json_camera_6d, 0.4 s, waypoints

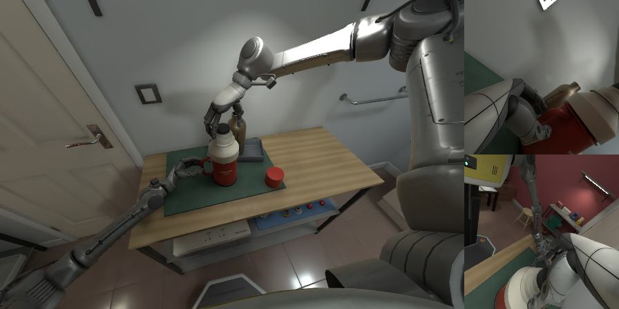R -18 -89 543, 0 70 71, -87 35 -35, 92, tips 10 -3 134, 25 106 136, 6 106 136, -11 104 132. L -141 50 695, 98 -14 14, 20 70 -68, 31, tips 15 -27 134, 25 -73 135, 7 -74 135, -12 -74 131. Base. Head -11 46. Camera 1497, 0 -70 -72
{"right": {"position": [-0.018, -0.089, 0.543], "rotation": [0.497, 0.621, -0.606, -0.868, 0.353, -0.350], "gripper": 0.092, "thumb": [0.010, -0.003, 0.134], "index": [0.025, 0.106, 0.136], "middle": [0.006, 0.106, 0.136], "ring": [-0.011, 0.104, 0.132]}, "left": {"position": [-0.141, 0.050, 0.695], "rotation": [0.004, -0.697, -0.717, 0.201, 0.703, -0.682], "gripper": 0.031, "thumb": [0.015, -0.027, 0.134], "index": [0.025, -0.073, 0.135], "middle": [0.007, -0.074, 0.135], "ring": [-0.012, -0.074, 0.131]}, "base": [0.000, 0.000, 0.000], "head": [-0.196, 0.797]}

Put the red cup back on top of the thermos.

{"right": {"position": [0.051, -0.033, 0.529], "rotation": [0.497, 0.618, -0.609, -0.868, 0.351, -0.351], "gripper": 0.097, "thumb": [0.009, -0.005, 0.134], "index": [0.025, 0.108, 0.136], "middle": [0.006, 0.109, 0.136], "ring": [-0.011, 0.108, 0.131]}, "left": {"position": [-0.139, 0.050, 0.695], "rotation": [0.006, -0.696, -0.718, 0.202, 0.704, -0.681], "gripper": 0.030, "thumb": [0.015, -0.028, 0.134], "index": [0.025, -0.073, 0.135], "middle": [0.007, -0.074, 0.135], "ring": [-0.011, -0.073, 0.131]}, "base": [0.000, 0.000, 0.000], "head": [-0.195, 0.796]}
